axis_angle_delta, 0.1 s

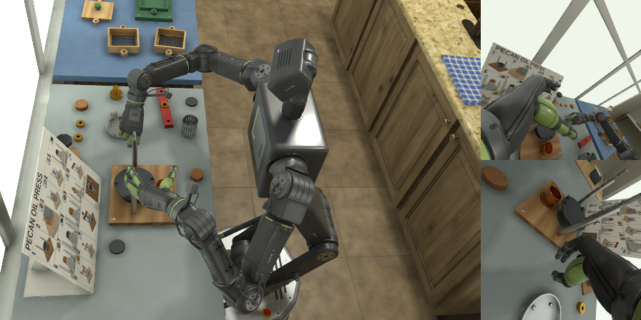R 485 -199 70, 18 -8 -98, 4 100 -8, 25, tips 15 26 125, 24 66 125, 6 66 125, -10 40 66, -21 39 60. L 421 170 370, 3 -98 -21, -100 -3 2, 96, tips 15 12 123, 21 -106 124, 4 -106 125, -13 -107 122, -28 -104 102. Base. Camera 441 1003 1447, -18 -62 -77, -98 11 15

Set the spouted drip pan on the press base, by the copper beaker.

right position: 3.4 -3.5 -1.2; rotation: -0.29 0.70 -0.66 6.0; gripper: 1.7; thumb: 0.1 0.4 -0.1; index: -0.1 -0.3 -0.1; middle: 0.0 -0.3 -0.1; ring: 0.0 0.0 -0.1; little: 0.0 0.0 -0.1
left position: 0.0 0.0 0.0; middle: 0.0 0.0 0.0
base: 0.0 0.0 0.0
